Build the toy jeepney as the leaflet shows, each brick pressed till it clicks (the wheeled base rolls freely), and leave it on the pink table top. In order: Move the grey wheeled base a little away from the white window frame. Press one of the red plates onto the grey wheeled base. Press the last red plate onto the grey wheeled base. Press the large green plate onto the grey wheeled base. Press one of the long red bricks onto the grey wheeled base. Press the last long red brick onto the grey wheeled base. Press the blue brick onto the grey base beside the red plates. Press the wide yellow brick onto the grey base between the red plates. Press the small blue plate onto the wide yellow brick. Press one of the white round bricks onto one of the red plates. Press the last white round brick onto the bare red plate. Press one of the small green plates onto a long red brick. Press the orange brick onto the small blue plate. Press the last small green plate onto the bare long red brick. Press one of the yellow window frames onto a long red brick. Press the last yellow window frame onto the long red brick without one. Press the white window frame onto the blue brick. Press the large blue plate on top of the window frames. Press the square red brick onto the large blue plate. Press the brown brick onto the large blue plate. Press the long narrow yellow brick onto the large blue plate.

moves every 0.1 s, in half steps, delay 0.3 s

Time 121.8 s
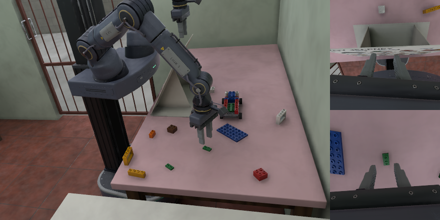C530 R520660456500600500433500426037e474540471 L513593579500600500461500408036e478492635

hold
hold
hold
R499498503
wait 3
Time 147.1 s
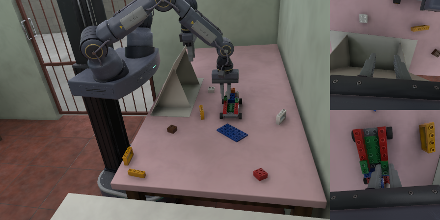C530 R551652522500600500403500524015e496538524 L519614555500600500475500403037e494498602

R499506498
R497504502
R495502503
hold
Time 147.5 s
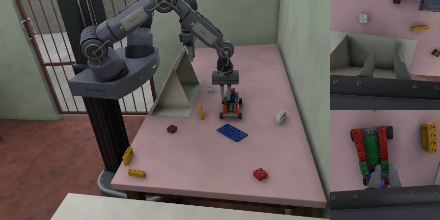C530 R552654522500600500403500524015e497539524 L519614555500600500475500403037e494498602

R497502499
R497504499
R497506499
R498510501
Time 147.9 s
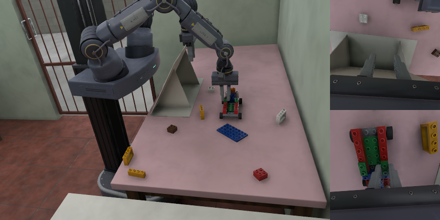C530 R551655522500600500403500524015e497539524 L519614555500600500475500403037e494498602

R498512501
hold
hold
hold
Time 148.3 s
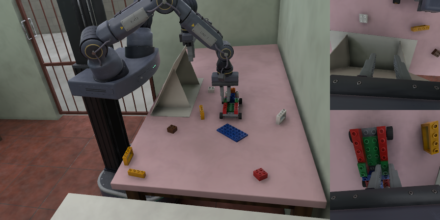C530 R551656522500600500403500524015e497540524 L519614555500600500475500403037e494498602

R498502501
R498498501500500500510
R498498501500500500509
hold
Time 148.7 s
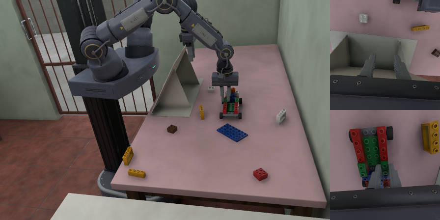C530 R551656522500600500403500524015e497540524 L519614555500600500475500403037e494498602

hold
hold
hold
R498496501
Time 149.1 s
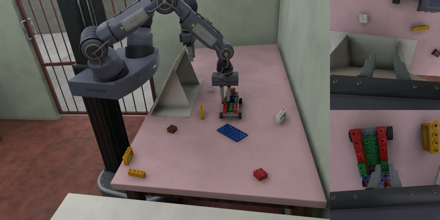C530 R551656522500600500403500524024e497540524 L519614555500600500475500403037e494498602

R497484499
R491472496
R466468480
R437474462500500500514
R413484443
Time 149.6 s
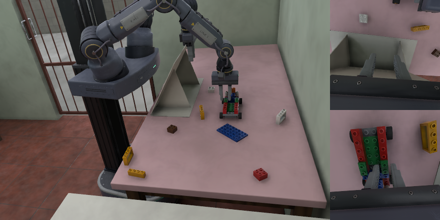C530 R551653522500600500403500524024e496537524 L519614555500600500475500403037e494498602

R395492431
R389496429
R389500429e460464437 L499500498500502500500
R387502430e458470434 L502508487500510500500
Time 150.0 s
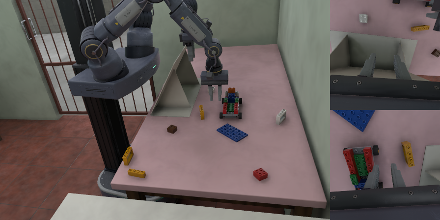C530 R533649510500600500403500524038e489526516 L519614555500600500475500403037e494498602

R387502430 L507518471500522500500
R388502428 L514536444500542500500
R391504428500502500500 L520554422500562500500
R389504429 L521568408500578500500
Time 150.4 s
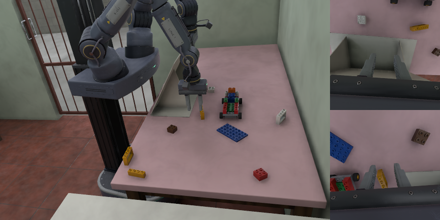C530 R509649495500600500403500524038e479518502 L520616551500600500467500406037e496500599

R387502430 L519574402500586500500
R387502430 L508578408499592498500
R389502429 L495582418497594499500
R390504431 L489586435497584499500
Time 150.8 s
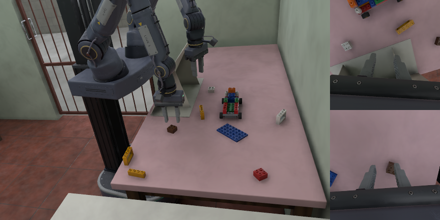C530 R481650476501600501403500525038e467515487 L525633529500600501417500445037e508514582

R390506431 L486588451497572499500
R398510438 L489568472499544498500
R409512444 L495544491499518498500
R435514461 L498520501
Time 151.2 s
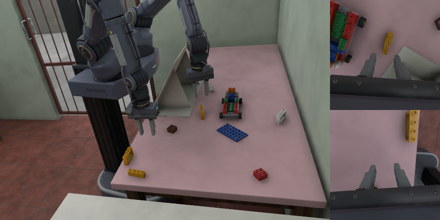C530 R460652463501600501403500525038e449516472 L523650517500600500400500496037e515533570

R462516478 L499504503
R483510491
hold
hold
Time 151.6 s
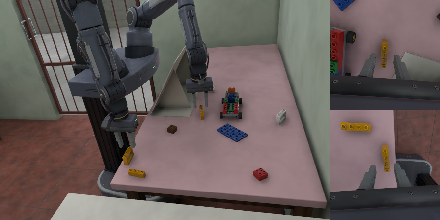C530 R445655453500600501403500525038e437519464 L523656515500600500400500504037e516538567

hold
hold
hold
L500498504
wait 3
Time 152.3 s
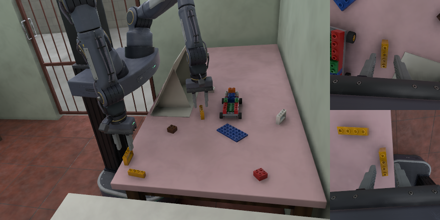C530 R445656453500600500403500525038e437520463 L523655515500600500400500504037e515538567

L500506504500498500500
L500512509500496500500
L499522507500496500500
L500530504
L499526503
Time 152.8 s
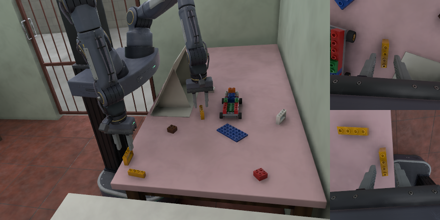C530 R445656453500600500403500525038e437520463 L523657516500600500400500503037e516539567

L499518503
hold
hold
hold
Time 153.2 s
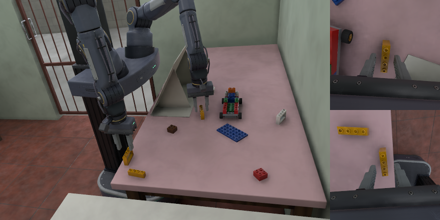C530 R445656453500600500403500525038e437520463 L523663516500600500400500502037e516543565

L498498501500500500462
hold
hold
hold
hold
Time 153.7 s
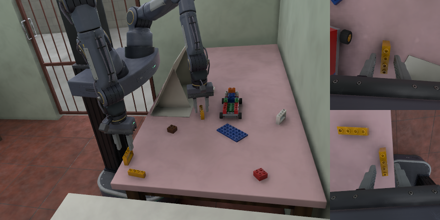C530 R445656453500600500403500525038e437520463 L523663516500600500400500502037e516543565

hold
hold
hold
hold
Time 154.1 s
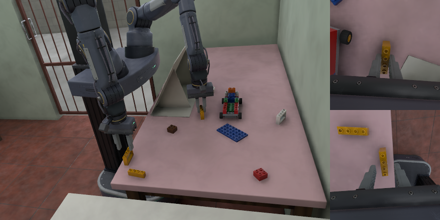C530 R445656453500600500403500525038e437520463 L523663516500600500400500502014e516543565

hold
L501486502
L504470503
L512448500500502500500e509476525
L527432494500506500500e514474533
L557434486500514500500e519490530
L581446482500522500500
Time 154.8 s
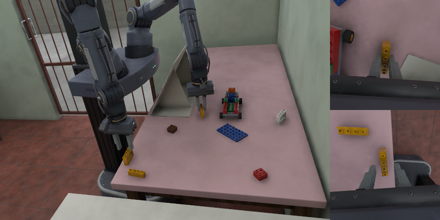C530 R445656453500600500403500525038e437520463 L524657516500600500400500503014e517539568

L588466481500524500500
L583482481500522500500
L553502488500514500500
L528510493499508498500
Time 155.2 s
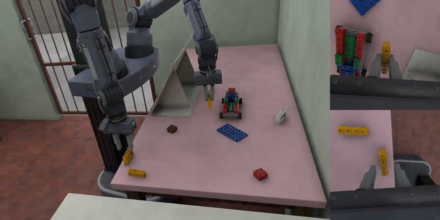C530 R445656453500600500403500525038e437520463 L540645512500600500401500517014e522540573

L511508499
hold
hold
hold
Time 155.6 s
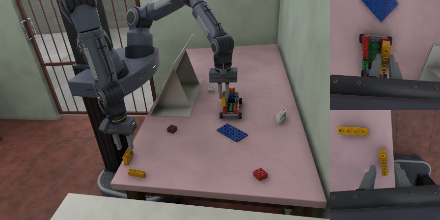C530 R445656453500600500403500525038e436520463 L548646510500600500403500524014e524546572

L499502503
L500506500
L500508500
L499506503
L500504504
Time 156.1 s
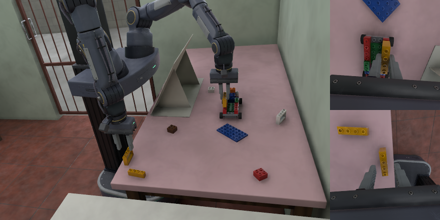C530 R445655453500600500403500525038e436520463 L548647510500600500403500524014e524547572

L498504505
L498504505
L498502505
L498500505
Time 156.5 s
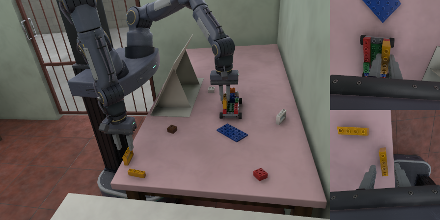C530 R445656453500600500403500525038e436520463 L549648510500600500403500524014e524548572

L497500504
L497502504
hold
L497506502
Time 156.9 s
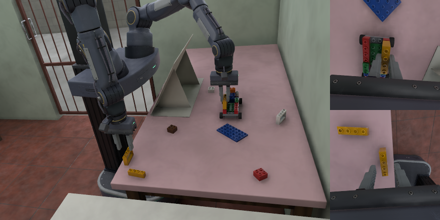C530 R445656453500600500403500525038e436520463 L549649510500600500403500524014e524548572

L497510502
L497514504
L497518504
L497516504
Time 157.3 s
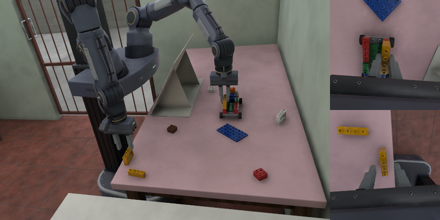C530 R445655453500600500403500525038e437520463 L548649510501600500403501524014e524548572

hold
hold
hold
R503504501498498501500 L497506504
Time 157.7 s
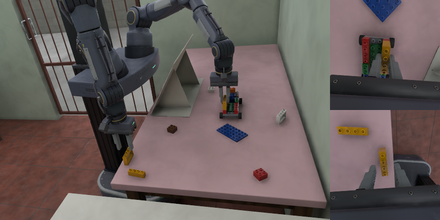C530 R445656453500600500403500525038e437520463 L548650510501600500403501524014e524549572

R504512500 L499500503
R503522501500498500500
R499530503 L498498501
R499526503
R499514503
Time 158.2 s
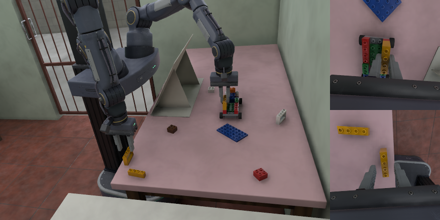C530 R446658452500600500403500524038e439522462 L548650510500600500403500524014e524548572

R499506503
hold
hold
R498498501500500500462 L497498504500500500510
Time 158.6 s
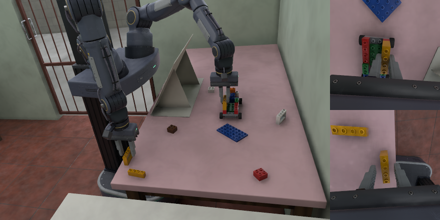C530 R446663453500600500403500523038e441526459 L548650510500600500403500524014e524548572

L497498504500500500509
L499498503
hold
hold
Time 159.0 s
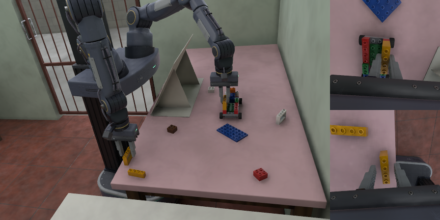C530 R446663452500600500403500523038e441526459 L548650510500600500403500524014e524548572

hold
hold
hold
hold
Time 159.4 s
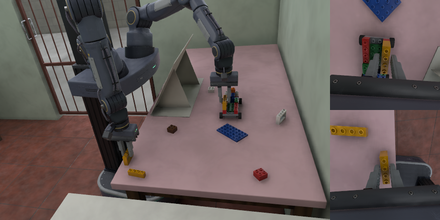C530 R446663452500600500403500523015e441526459 L548650510500600500403500524023e524548572

hold
R500482504 L499486503
R506464506499502498500 L498470505500498500500
R530448517499508498500 L496456518500488500500
R560444533500514500500 L495452540500474500500
R590452546501520502500e561462560 L495454572500452500500
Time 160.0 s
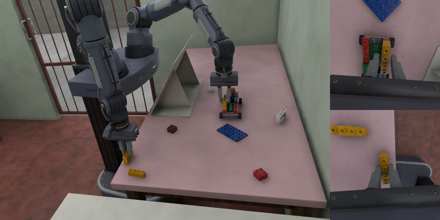C530 R446660453500600500403500524014e439523461 L548648510500600500403500524023e524546572

R608468557501524502500e575478561 L491462599498430501540
R614482560500526500500e585492562 L489468612500420500540
R618490562499526498500e586500564 L487472620501416502540
R618494560499526498500e580506565 L487476620501414502540
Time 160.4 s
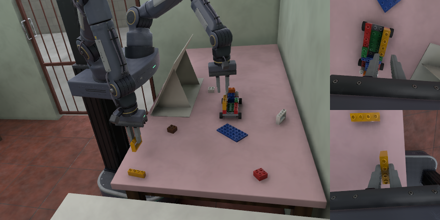C530 R461650460500600500406500535014e451515474 L547639521500600500400500497023e523531582

R618494560500528500500e575512568 L489476619500416500540
R610496557500526500500 L488476610500422500528
R598496553499522498500 L489480595501432502500
R572498538501516497500 L493486568501452502500
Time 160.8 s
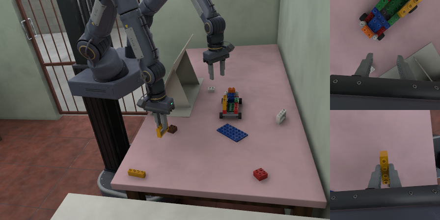C530 R487648473500600500416500554014e469515489 L545633547500600500422500437064e517516596

R545498523501510497500 L494490542503470501500
R519498510500506500500 L496496518502486499500
R504498503500502500500 L497498504500496500500
hold
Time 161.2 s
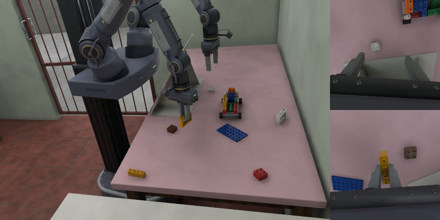C530 R506648483500600500425500566014e478518499 L543629565500600500457499409085e512509604

L498498501
hold
hold
hold
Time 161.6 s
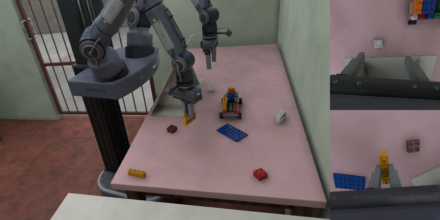C530 R508648484500600500426500567014e478518500 L543629566500600500461500408085e512509604

R499500498
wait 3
B500498503
B502490513
B504480528
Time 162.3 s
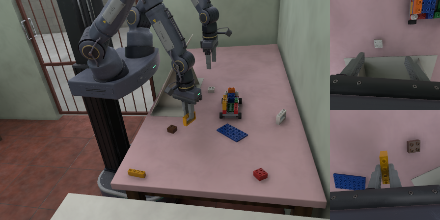C530 R508648483500600500426500567014e478518500 L543629566500600500461500408085e512509604

B505471542
B507462555
B509456563
B510454567
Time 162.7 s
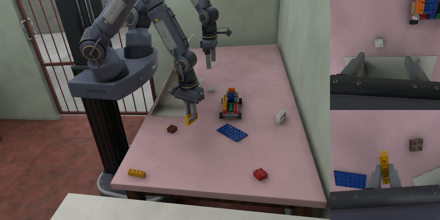C530 R512648483500600500422500562014e483518496 L542629568500600500466500406085e508509603

B511452570
B511452571
R497498499 B510455566
B508461556
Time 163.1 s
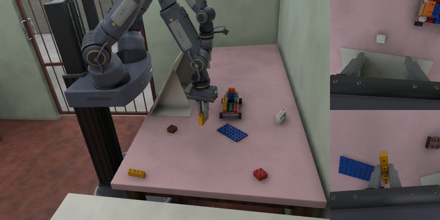C530 R528648482500600500410500544014e495518489 L539629571500600500488500401085e499509599

B506467547
B504477533
B502486520
hold
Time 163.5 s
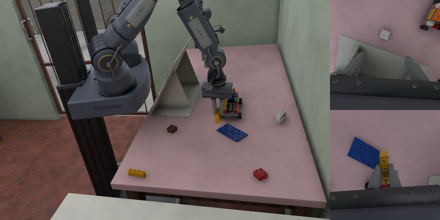C530 R540648483500600500404500528014e507518485 L536629573500600500504500400085e491509594

hold
hold
hold
hold
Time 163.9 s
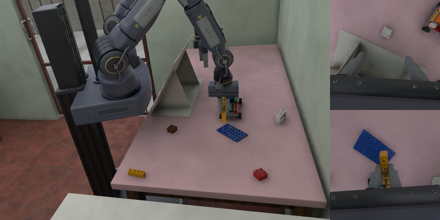C530 R543648484500600500403500524014e509518485 L534629574500600500509500400085e489509593

hold
hold
R507496512
R518492529
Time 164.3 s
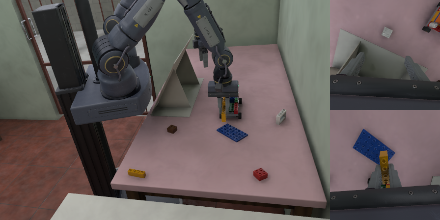C530 R543648484500600500403500524014e509518484 L535629574500600500509500400085e489509593

R538488555
R552486576
R557488585500498500500
R556492583
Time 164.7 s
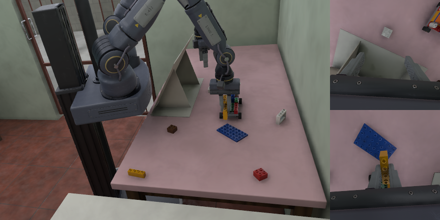C530 R548646491500600500403500524014e509519489 L534629574500600500509500400085e489509593

R542500562
R523508533
R510506513
hold
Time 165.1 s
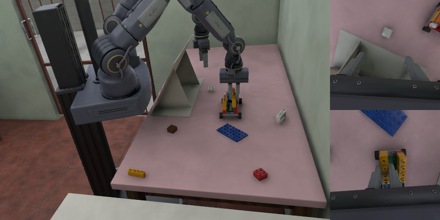C530 R559645507499600500403499523014e511525500 L535629574500600500509500400085e489509593

hold
R497498499
hold
R495498491
R493500483500502500500
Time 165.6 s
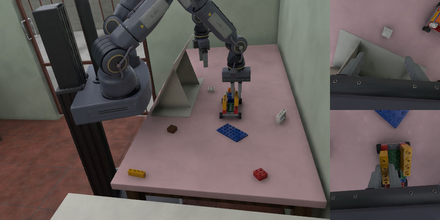C530 R560646509500600500403500523014e512526501 L534629574500600500509500400085e489509593

R495504487
R497506495
R497508499
R498508501
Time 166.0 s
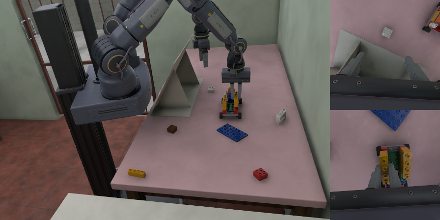C530 R560647507500600500403500524014e512526500 L534629574500600500509500400085e489509593

R500506500
R500502500
R499502503
R497502504
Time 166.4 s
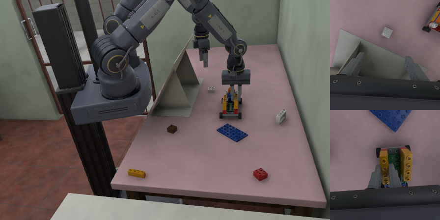C530 R560649507500600500403500524014e513527500 L535629574500600500509500400085e489509593

R497502504
R497502502
hold
R497504499
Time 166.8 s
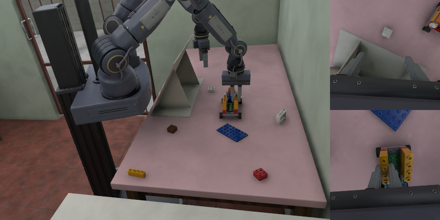C530 R560649508500600500403500524014e513528501 L534629574500600500509500400085e489509593

R497506499
R497510499
R497516499
R497518499
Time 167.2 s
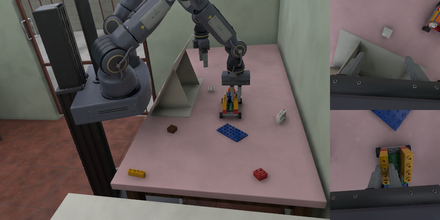C530 R560649508500600500403500524014e513528501 L534629574500600500509500400085e489509593

hold
hold
R496506497
R497500499500500500510
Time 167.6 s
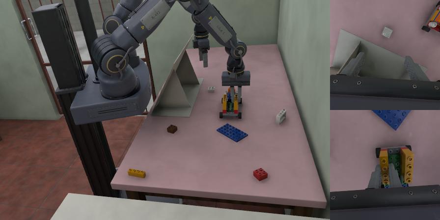C530 R560650508500600500403500524014e514529501 L534629574500600500509500400085e490509593

R498498501501500502509
hold
hold
R497496499
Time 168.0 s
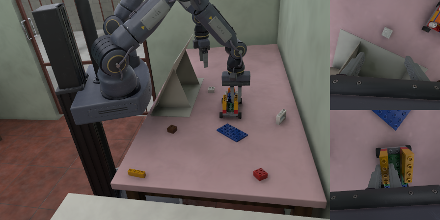C530 R560650508499600500403499524015e514529501 L535629574500600500509500400085e489509593

R497486499499500498500
R500472500
R503458498499502498500
R512452493500506500500
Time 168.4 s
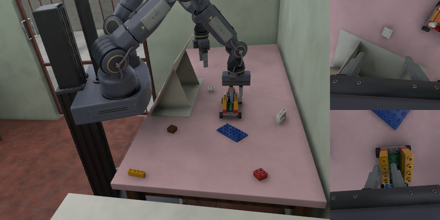C530 R560649508500600500403500524023e513528501 L535629574500600500509500400085e489509593

R539468483500514500500
R567490472500524500514
R586512461500532500500
R596526458500534500500
